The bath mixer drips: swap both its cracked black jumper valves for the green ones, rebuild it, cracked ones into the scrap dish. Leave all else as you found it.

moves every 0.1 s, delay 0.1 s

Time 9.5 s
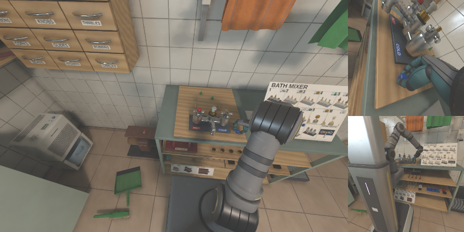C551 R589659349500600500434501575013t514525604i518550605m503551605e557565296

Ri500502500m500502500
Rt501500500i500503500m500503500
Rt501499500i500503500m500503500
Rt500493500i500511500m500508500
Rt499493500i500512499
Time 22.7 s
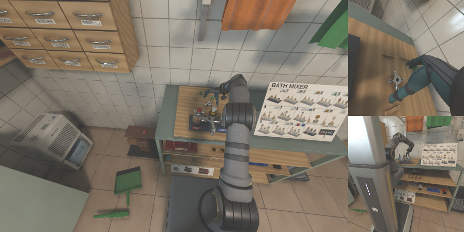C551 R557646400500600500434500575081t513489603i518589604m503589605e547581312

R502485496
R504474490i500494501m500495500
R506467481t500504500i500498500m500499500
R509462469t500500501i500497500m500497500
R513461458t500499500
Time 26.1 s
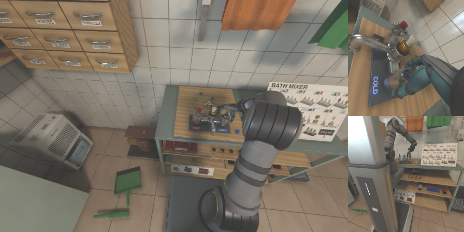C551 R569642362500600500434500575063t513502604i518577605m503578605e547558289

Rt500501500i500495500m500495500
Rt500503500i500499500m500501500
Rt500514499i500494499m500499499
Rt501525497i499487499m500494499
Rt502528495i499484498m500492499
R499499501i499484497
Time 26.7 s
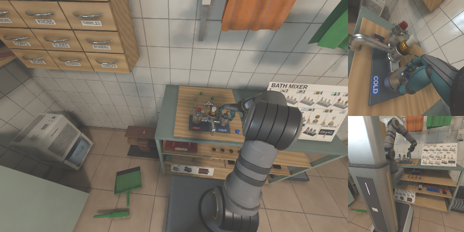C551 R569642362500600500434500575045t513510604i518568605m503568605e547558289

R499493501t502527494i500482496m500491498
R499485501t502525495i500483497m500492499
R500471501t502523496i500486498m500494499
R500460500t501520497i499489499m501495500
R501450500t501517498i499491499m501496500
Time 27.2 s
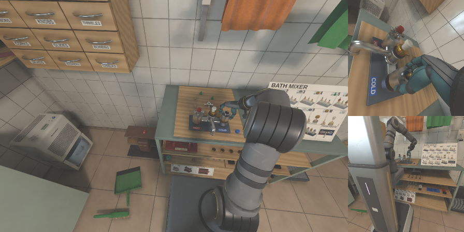C551 R568636362500600500434500575045t513510605i518567605m503567605e546557287

R502446500t501514498i499492499m500497499
R505449501t501512498
R508457501t501512499i500492499
R515472502t501514498i500490499m500495499
R521489503t501518497i500488498m501494499
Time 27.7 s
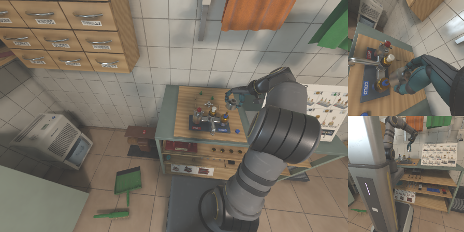C551 R570614362500600500434500575046t513510604i518568605m503568605e546554281

R527512504t501520497i499487498
R530532504
R530547504500501500500t501518497
R528556504e513519527
R525558503i500489499m500495499
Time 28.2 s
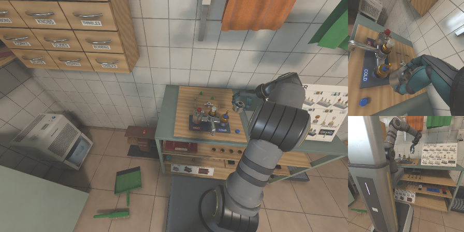C551 R582624364500600500434500575045t513510604i518568605m504568605e550559289

R521556502
R517550502t501517498
R512544501
R508536501
R506529500
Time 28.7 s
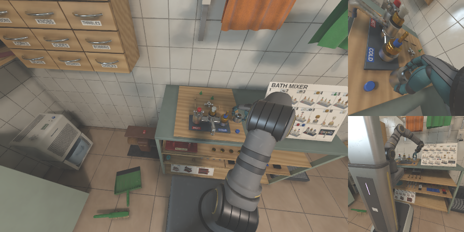C551 R590647364500600500434500575045t513510604i518568605m503568605e557567299

R503521501
R501515500
R500508500
hold
hold
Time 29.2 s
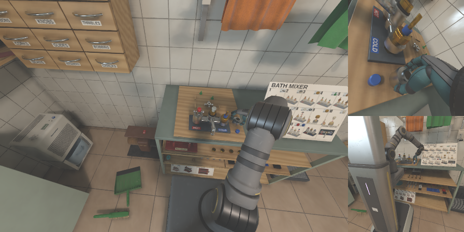C551 R591655365500600500434500575045t513510604i518568605m503568605e559571302

hold
hold
hold
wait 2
Rt501508500i499494500m500497500
Rt500499500i500499500m500499500
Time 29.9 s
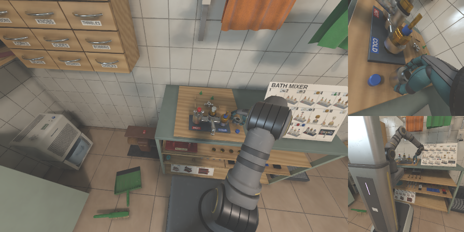C551 R591655365500600500434500575045t513510604i518568605m503568605e559571302

Ri500501500m500501500
Rt500499500i500502500m500502500
Rt500499500i500503500m500503500
Rt500498500i500503500m500503500
Rt500495500i500505500m500506500
hold
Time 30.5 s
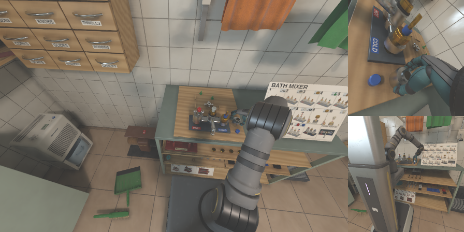C551 R591655365500600500434500575052t513507605i518572606m503571605e559571302

Rt500497500m500503500
hold
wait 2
R499494500
R498487500t500508500i499496500m500497500
R495477500t500502500i500499500m500498500
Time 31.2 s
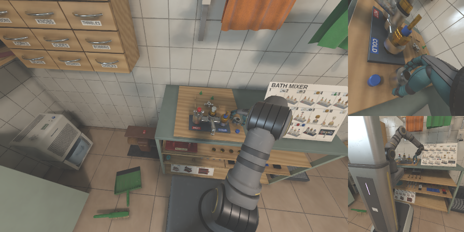C551 R591654365500600500434500575060t513503605i518575606m503575605e559571301

R491469499t500505500i500497500m500497500
R482460498t500515499i500490500m500494500
R472456496t500499500i500499500m500499500
R463460495m500501500
R459468494
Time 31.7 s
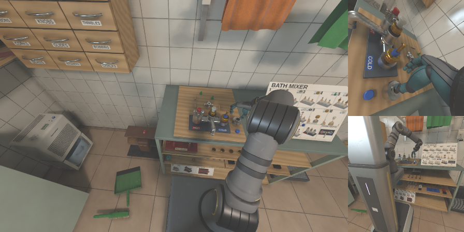C551 R584639364501600500434500575045t513512605i518569606m503571605e554564295

R461480495
R466491495
R478502497
R488508499
R496507500
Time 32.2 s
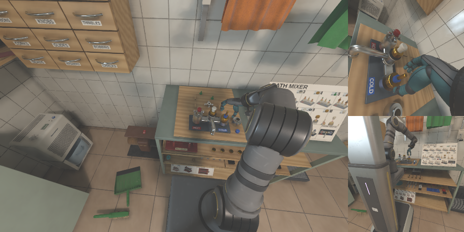C551 R569633362501600500434500575053t513506605i518572606m503572605e547556285

hold
hold
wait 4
R501506500500508500500e495499499
R501512501500516500500
R500517500500519500500
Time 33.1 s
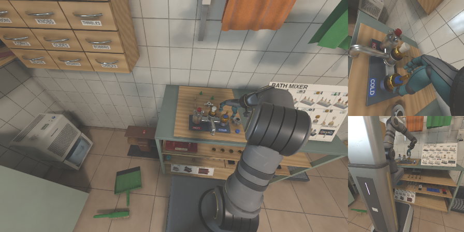C551 R568635362500600500436500577053t513506605i518572606m503572605e546556285

R500517500500517500500
R501515500500511500500
R500511500
R500507500
R500503500
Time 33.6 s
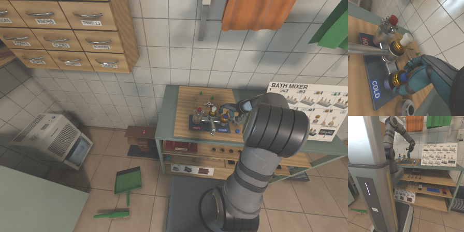C551 R568641362500600500454500589053t513506605i518572606m503572605e544556285

hold
hold
hold
Rt500505500i500495500m500494500
Rt500511500i500490500m500489500
Rt500511500i500489500m500488500
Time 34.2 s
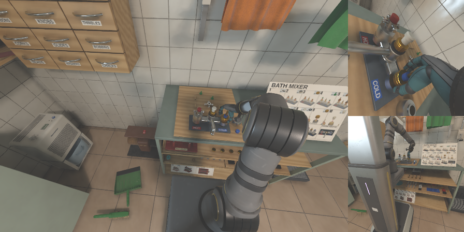C551 R568642362500600500454500589048t513508605i518569606m503569605e544556285

R500500500500499500500t500511500i500489500m500489500
Rt500503499i500499499m500501499
Rt501515497i499493498m500498498
R500500500500498500500t502528492i499485495m500494497
R500499501500495500500t502532489i499481494m501491497
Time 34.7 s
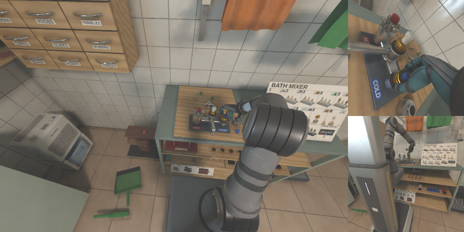C551 R568642362500600500454500589036t513514605i518562605m503562605e544556285

R500499501500491500500t502534489i500479494m501488497
R500499501500487500500i500478494m501488497
R500499501500485500500
R500500500500483501500t498534488
R500500500500482501500
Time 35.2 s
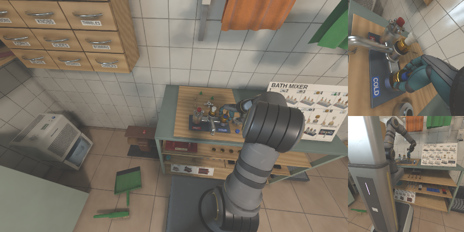C551 R568642362500600500440501580033t518515605i518561605m503560605e545557287

R499500500500480500500
R499499499500480500500
R499500499500480500500t495534488
R500500500500481500500
R500500500500482500500
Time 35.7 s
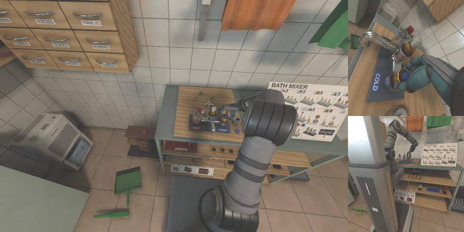C551 R568642361500600500420500559033t514515605i519561605m503561605e548561292

R500500501500488500500
hold
hold
hold
R500500501500487500500t503532489i498481494
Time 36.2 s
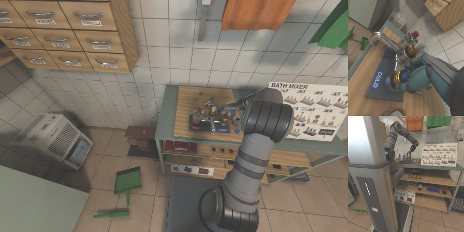C550 R568642361500600500412500548033t511515605i519560605m504562605e550563295

R500499501500472500500t503531490i498482494
R501500501500455500500t503530491i498483495m500489497
R501500501500445500500m500490497e510531531
R501500501500438500500t502529491
R501500501500436500500i499483495
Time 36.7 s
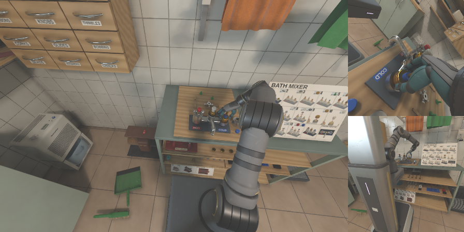C551 R568642361500600500400500494034t513514605i518560605m503561605e553570303

R501500501500436501500
R500500501500438501500e502527517
R500500501500445500500e503518510
R500499501500455500500e503510504
R500499501500472500500
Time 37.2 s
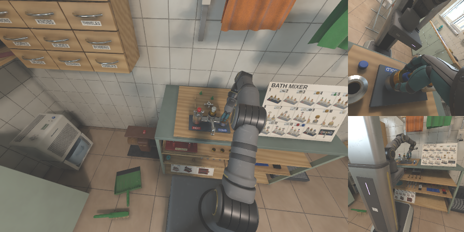C551 R569642361500600500446500416034t513514605i518560605m503561605e555583312

R500499501500487500500
hold
hold
Rt500522495i499487497m500493498
R499498500500502500500t500507499i500496499m500497499
R499497500500513500500t500499500i500501500m500501500
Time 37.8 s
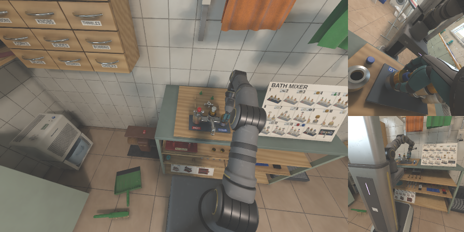C551 R569642361500600500461500408034t513514605i518561605m503561605e555584313

R499495500500526500500t500499500i500501500m500501500
R499492500500543500500t500499500i500502500m500502500
R499489500500554500500t500498500i500501500m500502500
R500490500500560500500t500495500i500505500m500505500
R499491500500562500500i500506500m500505500
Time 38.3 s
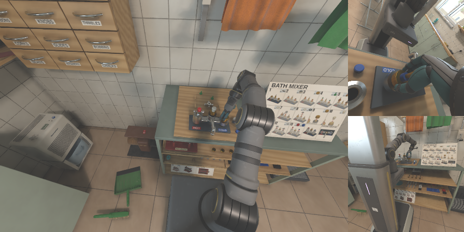C551 R569640361500600500425500434039t513512605i518563606m503564605e559580309

R500495500500563500500t500498500i499505500
R500497501500563500500
R501500501500563500500t500501500
R500502501501563500500
R500505500501563500500
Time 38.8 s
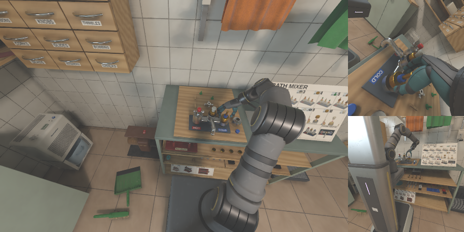C551 R568638362500600499403501524048t513508605i518569606m503569605e558565295

R501507500501562500500
R501510500500562500500
R501510500500561500500
R501507500500555500500
R501503500500548499500
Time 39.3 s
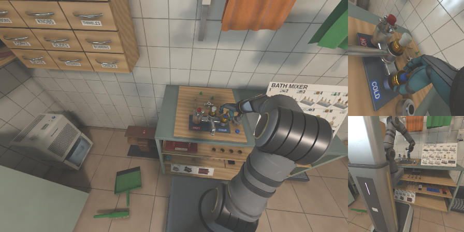C551 R568641362500600499466501594047t513509605i517569606m503569605e548554280

R501501501500543499500e478495491
R500500501500539499500
R500500502501536499500
R501500502500535499500
R501500502500538499500e449510515
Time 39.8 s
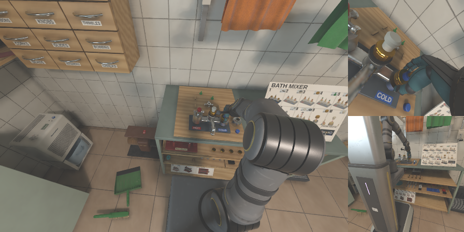C551 R569643362499600499533501595047t513509605i517569606m503569605e539552276

R502499502499548499500
R502496502500552498500
R501496502500549497500
R500497501500537497500
R500499500500521498500
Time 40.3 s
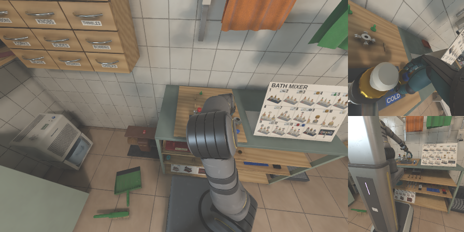C551 R569643362498600500586501551047t513509605i517569606m503569605e514561285

hold
hold
hold
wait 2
R502500500
hold
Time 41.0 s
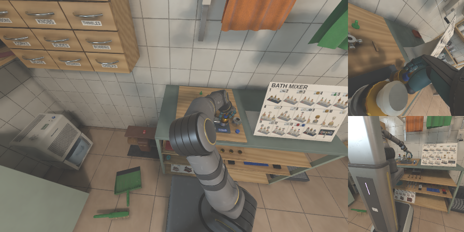C551 R569642362500600500594500534047t513509605i517569606m503569605e508566288

hold
hold
R501499500
R501499500499502501500
R501499500499513501500
R502500501500528500500
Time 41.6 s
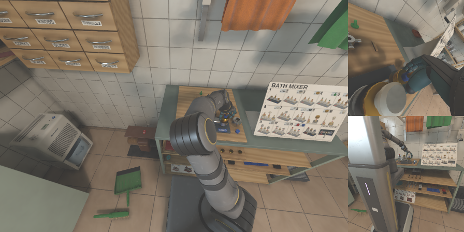C551 R569642362500600500594500533047t513509605i517569606m503569605e508566288

R501501501500545500500
R501501500500556500500
R501501499500562500500
R501500499500564500500
R501500499499565500500
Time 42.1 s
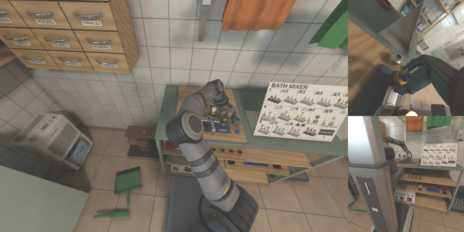C551 R570642362500600501591500459047t513509605i517569606m503569605e505580301

R501500499499565501500
R501501499499565501500
R501501498500564501500
R501501498499557501500e560498511
R501499498500546501500e557483501
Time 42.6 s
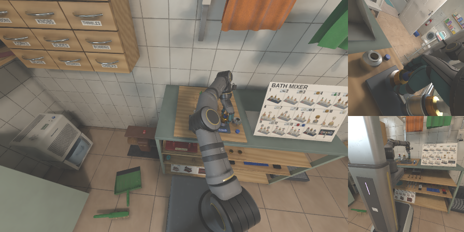C551 R570643361501600500514500401047t513509605i517569606m503569605e524593317

R501496500501528501500
hold
hold
hold
hold
Rt500505500i500495500m500494500
